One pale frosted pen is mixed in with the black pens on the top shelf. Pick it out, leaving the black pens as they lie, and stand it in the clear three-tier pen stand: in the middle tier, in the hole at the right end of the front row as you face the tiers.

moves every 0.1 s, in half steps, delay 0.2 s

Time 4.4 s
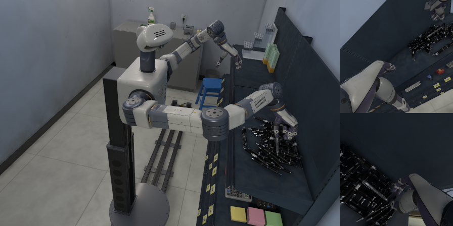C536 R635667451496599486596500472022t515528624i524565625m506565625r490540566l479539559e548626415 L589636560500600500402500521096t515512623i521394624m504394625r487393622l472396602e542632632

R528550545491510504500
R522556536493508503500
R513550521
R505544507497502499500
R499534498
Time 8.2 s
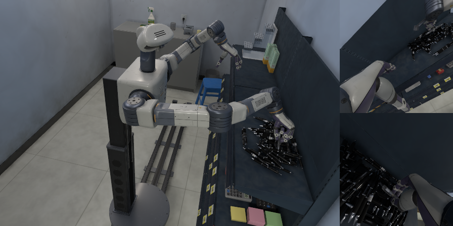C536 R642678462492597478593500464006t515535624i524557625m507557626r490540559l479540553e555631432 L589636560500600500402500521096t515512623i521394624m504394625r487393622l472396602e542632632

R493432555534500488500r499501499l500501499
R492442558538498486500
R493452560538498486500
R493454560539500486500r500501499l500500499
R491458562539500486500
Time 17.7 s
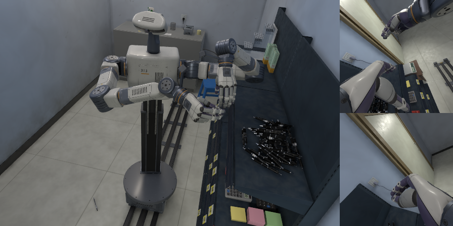C536 R543620423597519488488500401000t515542624i524551625m506550625r490541560l479540555e426645484 L556636472500600500502500600096t515512623i521394624m504394625r487393622l472396602e617632530

B462504412
B464501414
B465499416
B467497419
B470495421
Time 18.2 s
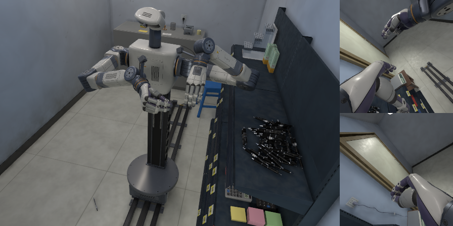C536 R500620431590519461460500408000t515542624i524551625m506550625r490541560l479540555e406645518 L527636474500600500530500595096t515512623i521394624m504394625r487393622l472396602e603632514

B473494423
B475493425
B478493430
B480492432
B482492436
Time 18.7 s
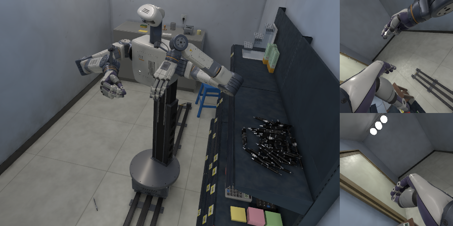C536 R456620449576519437436500423000t515542624i524551625m506550625r490541560l479540555e390645559 L493636483500600500556500583096t515512623i521394624m504394625r487393622l472396602e578632500

B484492440
B487492443
B489493448
B490494451
B492494456
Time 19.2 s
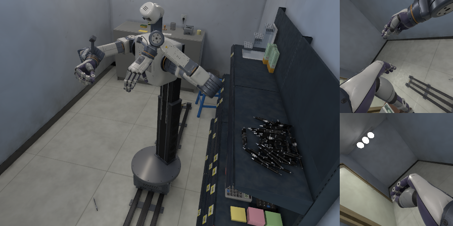C536 R422620471559519422420500440000t515542624i524551625m506550625r490541560l479540555e382644593 L466636496500600500573500568096t515512623i521394624m504394625r487393622l472396602e552632493

B494495461
B495496466
B496496470
B497496474
B497497479
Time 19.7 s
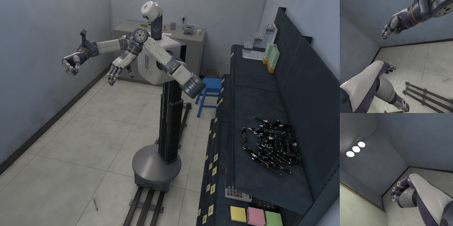C536 R400620488547519414412500453000t515542624i524551625m506550625r490541560l479540555e380644615 L447636506500600500583500556096t515512623i521394624m504394625r487393622l472396602e532632491

B498498485
B499499490
B499500495
hold
hold
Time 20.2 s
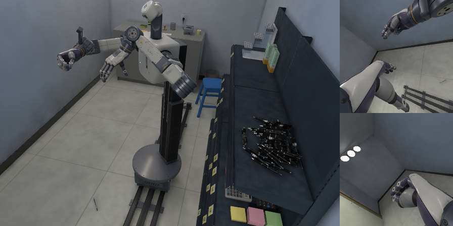C536 R391620497541519411409500459000t515542624i524551625m506550625r490541560l479540555e379644625 L439636512500600500586500550096t515512623i521394624m504394625r487393622l472396602e523632490

hold
hold
hold
R500504500 L500504500
R502510499e500510500 L502510499e500510500
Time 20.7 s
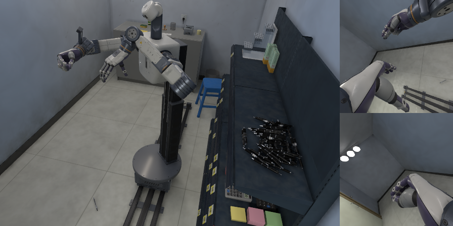C536 R390620497540519410409500459000t515542624i524551625m506550625r490541560l479540555e379644625 L439636512500600500587500550096t515512623i521394624m504394625r487393622l472396602e523632490

R500518500e500518500 L500518500e500518500
R500526500e500526500 L500524500e498526501
R497530499e500530500 L498530501e500530500
R500538500e500538500 L500538500e500538500
R500542500e500544500 L500544500e500544500
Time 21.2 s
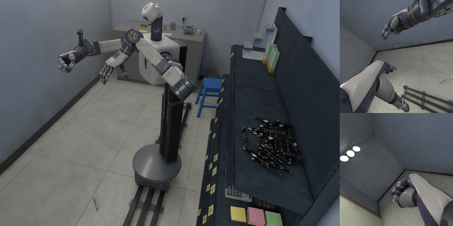C536 R391624497540519410409500459000t515542624i524551625m506550625r490541560l479540555e379648625 L439639512500600500587500550096t515512623i521394624m504394625r487393622l472396602e523635490

R500552500e500550500 L502550499e500550500
R499556498e500554500 L499556498e503552501
R500556500e500554500 L499556498e504550500
R500552500e500552500 L500554500e503548501
R500546500e500546500 L501546502e500546500
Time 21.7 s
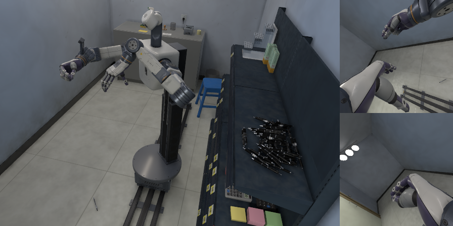C536 R391635497540519410409500459000t515542624i524551625m506550625r490541560l479540555e379659625 L439650511500600500586500550096t515512623i521394624m504394625r487393622l472396602e523646490

R500544500e500544500 L501544502e498546501
R500546500e500546500 L500546500e500548500
R500548500e500548500 L499550498e500548500
R500544500e500542500 L499542498e500544500
R500544500e500544500 L500544500e500544500
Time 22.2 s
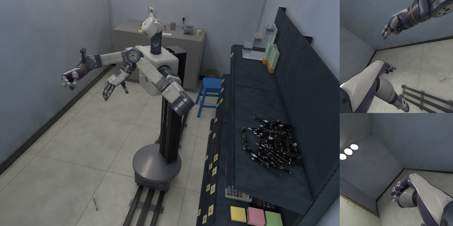C536 R391647497540519410409500459000t515542624i524551625m506550625r490541560l479540555e379671625 L439663512500600500587500550096t515512623i521394624m504394625r487393622l472396602e523658490

R500546500e500546500 L501544502e500544500
R500546500e500546500 L501546502e500544500
R500542500e500542500 L500542500e500542500
R500542500e500542500 L499544498e500542500
R500538500e500538500 L499538498e500538500
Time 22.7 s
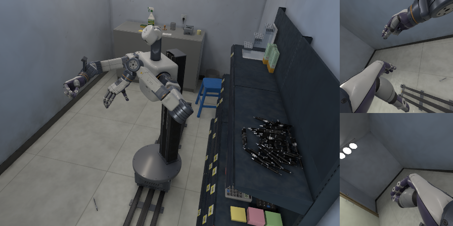C536 R391659497540519410409500459000t515542624i524551625m506550625r490541560l479540555e379682625 L439674512500600500587500550096t515512623i521394624m504394625r487393622l472396602e523669490

R500536500e500536500 L500536500e500536500
R500536500e500536500 L501534502e498536501
R500542500e500542500 L500542500e498542501
R500544500e500544500 L500544500e498546501
R500548500e500548500 L500548500e500548500
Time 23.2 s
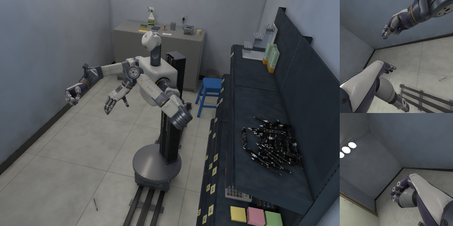C536 R391669497540519410409500459000t515542624i524551625m506550625r490541560l479540555e379692625 L439684511500600500587500550096t515512623i521394624m504394625r487393622l472396602e523679490

R500546500e500546500 L500546500e498546501
R500548500e500548500 L500548500e500548500
R500548500e500548500 L500548500e500548500
R500550500e500550500 L500550500e500548500
R500546500e500546500 L500546500e500546500
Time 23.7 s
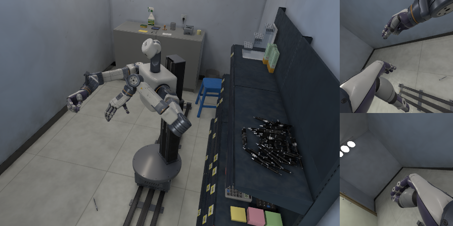C536 R391681497540519410409500459000t515542624i524551625m506550625r490541560l479540555e379706625 L439697511500600500586500550096t515512623i521394624m504394625r487393622l472396602e523693490

R500544500e500544500 L500546500e500544500
R500540500e500540500 L500540500e498542501
R500544500e500544500 L500544500e500544500
R500544500e500546500 L500544500e500544500
R500542500e500544500 L500544500e500542500
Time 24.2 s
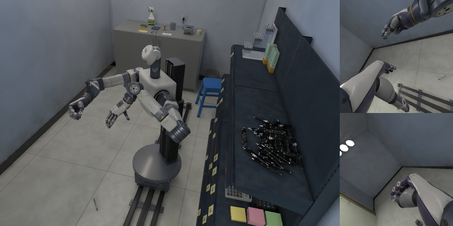C536 R391692497540519410409500459000t515542624i524551625m506550625r490541560l479540555e379715625 L439707511500600500587500550096t515512623i521394624m504394625r487393622l472396602e523702490

R500540500e500540500 L500540500e500540500
R500540500e500540500 L500540500e500540500
R500540500e500540500 L500540500e498540501
R500542500e500542500 L500542500e498542501
R500546500e500544500 L500544500e498546501
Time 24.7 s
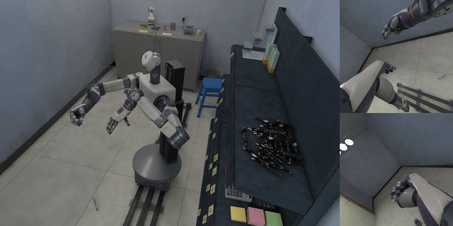C536 R391703497540519410409500459000t515542624i524551625m506550625r490541560l479540555e379728625 L439719511500600500587500550096t515512623i521394624m504394625r487393622l472396602e523714490

R500548500e500548500 L500548500e500548500
R500546500e500546500 L500546500e498546501
R500542500e500546500 L500544500e497548499
R500536500e500538500 L500534500e496542500
R500528500e500532500 L500528500e496534500
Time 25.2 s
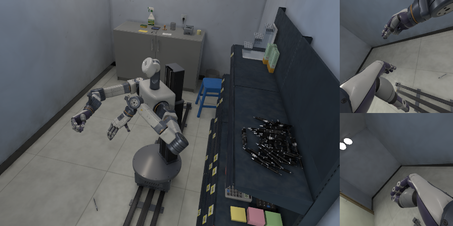C536 R391714497540519410409500459000t515542624i524551625m506550625r490541560l479540555e379739625 L439730511500600500586500550096t515512623i521394624m504394625r487393622l472396602e523726490

R500522500e500524500 L500522500e500524500
R500514500 L500516500e500514500
hold
hold
hold
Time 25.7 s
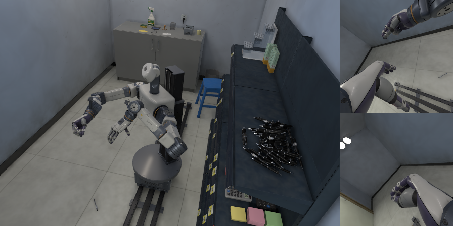C536 R390720497540519410409500459000t515542624i524551625m506550625r490541560l479540555e380744625 L439736511500600500587500550096t515512623i521394624m504394625r487393622l472396602e523732490

R500504500 L500502500
R500506500e500508500 L500506500e500506500
R500512500e500514500 L500512500e500512500
R500520500e500520500 L500520500e498520501
R500528500e500526500 L500526500e498526501
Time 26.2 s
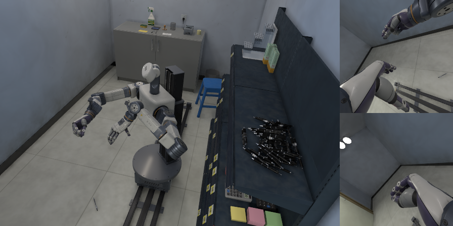C536 R391721497540519410409500459000t515542624i524551625m506550625r490541560l479540555e380745625 L439736511500600500587500550096t515512623i521394624m504394625r487393622l472396602e523732490

R500534500e500534500 L500534500e498534501
R500540500e500540500 L500540500e500540500
R500546500e500546500 L500548500e500546500
R500552500e500550500 L500554500e504548500
R500556500e499554503 L500556500e504550500
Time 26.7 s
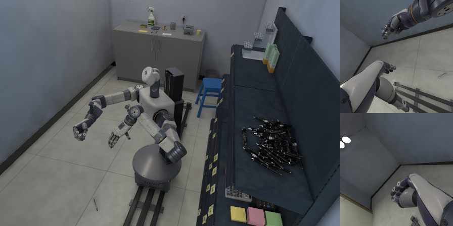C536 R391729497540519410409500459000t515542624i524551625m506550625r490541560l479540555e380752625 L439744511500600500587500550096t515512623i521394624m504394625r487393622l472396602e523739490

R500558500e499554503 L500556500e504550500
R500548500e500546500 L498546501e500546500
R500544500e500544500 L500544500e498546501
R500546500e500548500 L500548500e500550500
R500550500e500550500 L500550500e500550500
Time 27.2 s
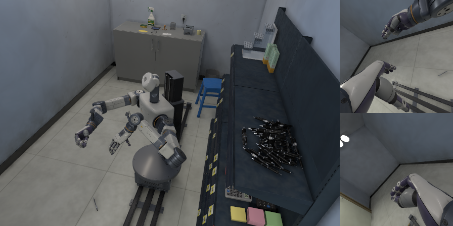C536 R391742497540519410409500459000t515542624i524551625m506550625r490541560l479540555e379765625 L439757511500600500586500550096t515512623i521394624m504394625r487393622l472396602e523751490

R500548500e500548500 L500548500e500548500
R500548500e500548500 L500546500e500548500
R500548500e500548500 L500548500e500550500
R500550500e500550500 L500550500e500550500
R500550500e500550500 L500552500e500550500
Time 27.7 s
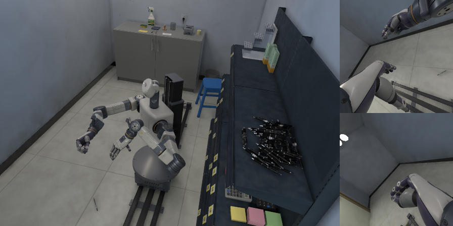C536 R391754497540519410409500459000t515542624i524551625m506550625r490541560l479540555e379776625 L439769511500600500586500550096t515512623i521394624m504394625r487393622l472396602e523763490

R500548500e500548500 L500548500e500548500
R500548500e500548500 L500548500e500548500
R500550500e500550500 L500550500e500548500
R500544500e500546500 L500544500e500544500
R500544500e500544500 L500544500e500544500
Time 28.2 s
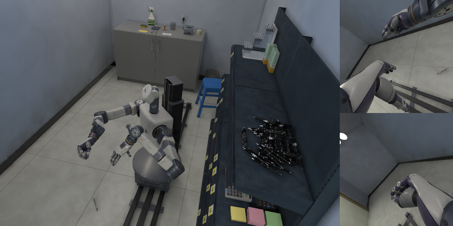C536 R391768497540519410409500459000t515542624i524551625m506550625r490541560l479540555e379791625 L439783511500600500587500550096t515512623i521394624m504394625r487393622l472396602e523778490

R500544500e500544500 L500544500e498546501
R500550500e500548500 L500550500e500550500
R500550500e500550500 L500550500e500550500
R500550500e500550500 L500550500e500550500
R498550501e500550500 L500550500e500550500
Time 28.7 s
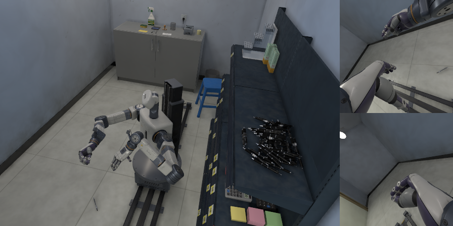C536 R391779497540519410409500459000t515542624i524551625m506550625r490541560l479540555e379803625 L439795511500600500587500550096t515512623i521394624m504394625r487393622l472396602e523790490

R500550500e500550500 L500548500e500548500
R500548500e500548500 L500548500e500548500
R500546500e500546500 L500546500e500548500
R500548500e500548500 L500550500e500548500
R500544500e500544500 L500544500e500544500
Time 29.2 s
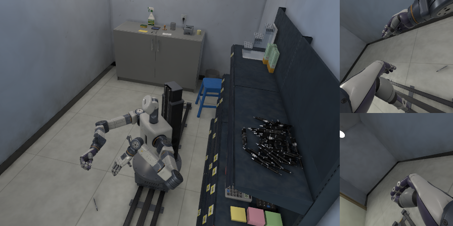C536 R391791497540519410409500459000t515542624i524551625m506550625r490541560l479540555e379815625 L439807511500600500587500550096t515512623i521394624m504394625r487393622l472396602e523802490

R500542500e500542500 L500542500e500542500
R500542500e500542500 L500542500e500542500
R500546500e500546500 L500546500e500544500
R500542500e500542500 L500542500e500542500
R500540500e500542500 L500540500e498542501
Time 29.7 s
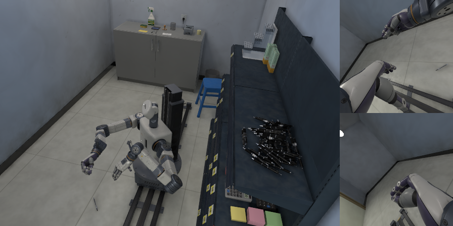C536 R391801497540519410409500459000t515542624i524551625m506550625r490541560l479540555e379824625 L439817511500600500587500550096t515512623i521394624m504394625r487393622l472396602e523810490

R500544500e500544500 L500544500e498546501
R500548500e500548500 L500548500e498548501
R500542500e500544500 L500542500e496546500
R500534500e501538497 L500534500e496540500
R500528500e501530497 L500528500e496532500
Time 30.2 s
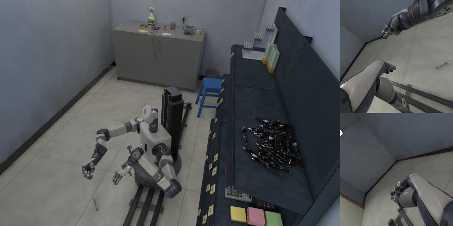C536 R391813497540519410409500459000t515542624i524551625m506550625r490541560l479540555e379837625 L439829511500600500586500550096t515512623i521394624m504394625r487393622l472396602e523824490

R500522500e500522500 L500522500e498522501
R500514500e500514500 L500514500e500514500
hold
L500502500
hold
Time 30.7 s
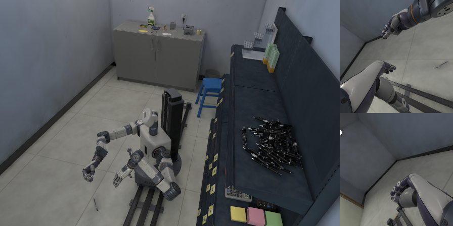C536 R390818497540519410409500459000t515542624i524551625m506550625r490541560l479540555e379842625 L439833511500600500587500550096t515512623i521394624m504394625r487393622l472396602e522829490

hold
R496522510505500502500t500502499i499499500m500499499l500500501
R490546524511500506500t500495500i500505501m500506500r500500502l500500502
R483572537520500511500t500488500i501512501m500513500r500498503l500500503
R482586545525500513500t500487500i500511499m500514500r500498504
R480594550528498514500i500509499r500499503
R480598552528498514500l500500501
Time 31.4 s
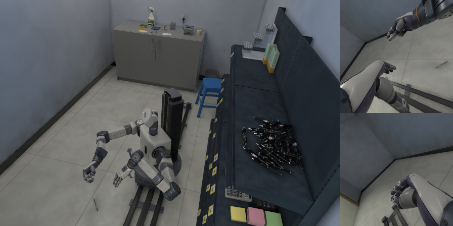C536 R389826501539527412409500459003t515538624i524556626m506556625r490541562l478540556e377844629 L439833511500600500587500550096t515512623i521394624m504394625r487393622l472396602e523829490

R480598552528498514500r500501501
R480600550528500514500r500501501
R480598550528500514500l500499501
R482598549528500514500
R482598549527500513500
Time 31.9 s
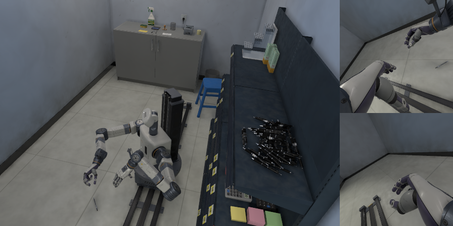C536 R384851514535551421409498459021t515529624i524565625m506565625r490540565l478540558e372847641 L439833511500600500587500550096t515512623i521394624m504394625r487393622l472396602e523829490

R482598549527498513500l501500501
R480598550528498514500
R480596550528500514500
R480598550528500514500
R482600549528500514500
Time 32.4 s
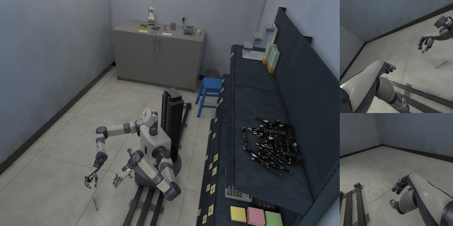C536 R379876527528571436410497457022t515529624i524565625m506565625r490540566l479539560e369851650 L439833511500600500587500550096t515512623i521394624m504394625r487393622l472396602e523829490

R481598547528500514500
R481598547528500514500
R481598547528500514500
R482600549528500514500
R482600549528500514500
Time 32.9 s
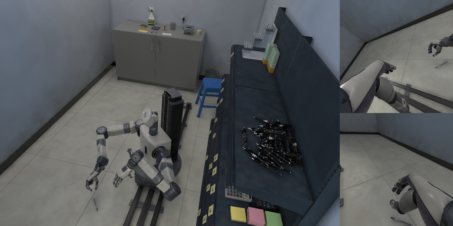C536 R373901540518587454410495456022t515529624i524565625m506565625r490540566l479539560e369855654 L439833511500600500587500550096t515512623i521394624m504394625r487393622l472396602e523829490

R482600549528500514500
R481600547527500513500
R481600547528500514500
R482602549528500514500
R483596546526498515500
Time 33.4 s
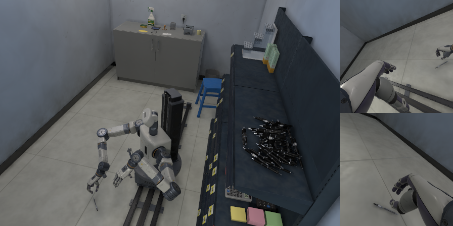C536 R368929554506597478411495455022t515529624i524565625m506565625r490540566l479539560e370862655 L439833511500600500587500550096t515512623i521394624m504394625r487393622l472396602e523829490

R484582539523498512500
R488562529516500508500
R494536516509500505500
hold
hold
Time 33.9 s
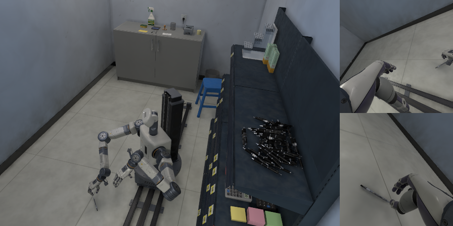C536 R364948564496600496412495453022t515529624i524565625m506565625r490540566l479539560e372868653 L439833511500600500587500550096t515512623i521394624m504394625r487393622l472396602e523829490

hold
R503510488
R506522474500502500500
R509536459
R510542452
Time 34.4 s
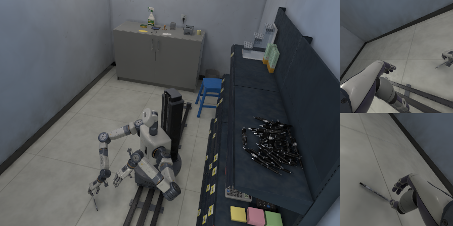C536 R364952563495600497412495453022t515529624i524565625m506565625r490540566l479539560e374870650 L439833511500600500587500550096t515512623i521394624m504394625r487393622l472396602e523829490

R510552457
R508556466
R504554483
R501544493500500500500
R502532499
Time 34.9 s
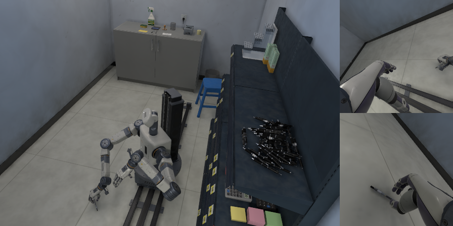C536 R366965554495600498411495454022t515529624i524565625m506565625r490540566l479539560e381878639 L439833511500600500587500550096t515512623i521394624m504394625r487393622l472396602e522829490

R502524499
R500514500
hold
hold
hold
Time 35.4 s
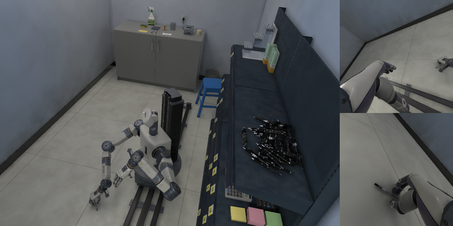C536 R366969553496600498411495454022t515528624i524565625m506565625r490540566l479539560e383881638 L439833511500600500587500550096t515512623i521394624m504394625r487393622l472396602e523829490

R501504497
R500506496
hold
R502508499
R502508499
hold
Rt503502501
Rt504502501
Rt504503501
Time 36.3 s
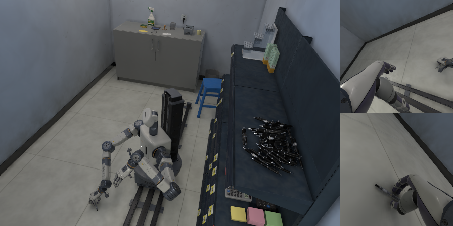C536 R366969553496600498411495454023t513527625i524565625m506565625r490540566l479539560e383881637 L439833511500600500587500550096t515512623i521394624m504394625r487393622l472396602e523829490

Rt503507500i500496501m500496501
R501506502t503508499
Rt503509499i500495500m500495500
Rt503509499i500493499m500494499
Rm500494499
Rt502510499i499495500m500495500
Rt503510499i499496500m500496500
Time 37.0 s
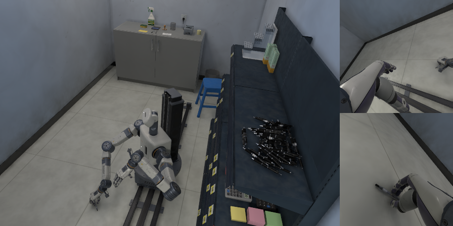C536 R366969553496600498411496454015t513529625i524559625m506560625r490540566l479539560e383880638 L439833511500600500587500550096t515512623i521394624m504394625r487393622l472396602e523829490

Rt503511498i500496500m500496500
Rt503513498i500496500m500495500
R498508501500500500500t503510498i500499500m500500499
R496508500506500493500t503514496i499498498m500498498r500500499l500500499
R495510498509502485500t503518495i498496498m500496497r500500497l500500497
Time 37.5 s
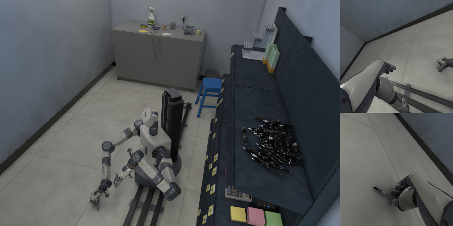C536 R366969553496600498411496454007t513531626i524553626m506553626r490540566l479539560e383880637 L439833511500600500587500550096t515512623i521394624m504394625r487393622l472396602e523829490

R495508498506502489500t503518495
R496506502502500495500i499495498r500500497l501500497
R498504501m499495498r500500497l501500498
R498500501l501500498
R498494501r500500497l500500498
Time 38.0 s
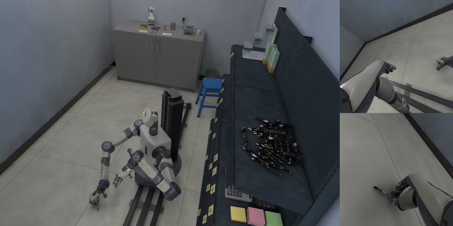C536 R366970553504600502411504454005t513533625i523553625m507554625r490540563l479539556e383879636 L439833511500600500587500550096t515512623i521394624m504394625r487393622l472396602e523829490

R498486501
R500476500t503515496i498493498m500494497r500500497l500500498
R501470502
R500470500i498493497r499501498l500501498
R500476500
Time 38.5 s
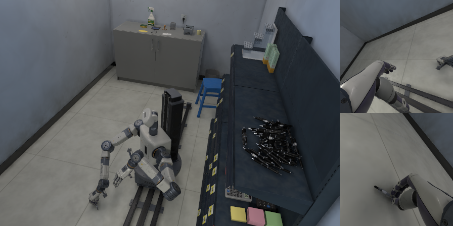C536 R366967553503600502411504454005t513535625i524554625m506555625r491540559l479540554e382878637 L439833511500600500587500550096t515512623i521394624m504394625r487393622l472396602e522829490

R500484500
R500490500t502514496r500501499l500501499
hold
hold
Rr500501499
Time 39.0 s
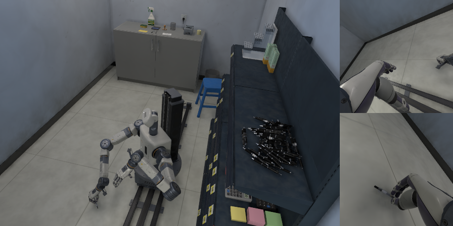C536 R366962553503600502411504454005t513534626i523554625m506554625r490541557l478541552e380875638 L439833511500600500587500550096t515512623i521394624m504394625r487393622l472396602e523829490

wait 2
R500496500t502513496i499494498r500501500
R500492500t501512496i499495498
R500486500m499495497
R500482500t501511496
R500474500t502511497i499496499
R500466500m500495498
